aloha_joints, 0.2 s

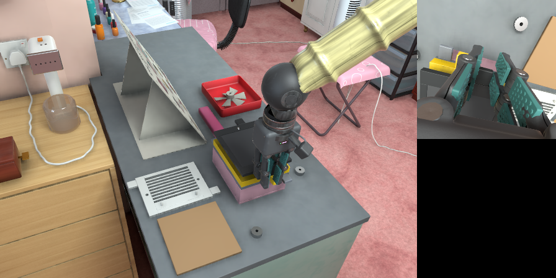R joints 148 21 31 118 -44 -50 72, 625 -108 119, 1 0 -100, 38 93 0, 21. Torso joints 505. Base. Camera 332 394 705, 52 -55 -65, -71 -70 2
[2.592, 0.358, 0.534, 2.067, -0.765, -0.867, 1.264, 0.19, 0.505, 0.000, 0.000, 0.000]

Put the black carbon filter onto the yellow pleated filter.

[2.585, 0.364, 0.535, 2.064, -0.760, -0.870, 1.257, 0.00, 0.505, 0.000, 0.000, 0.000]
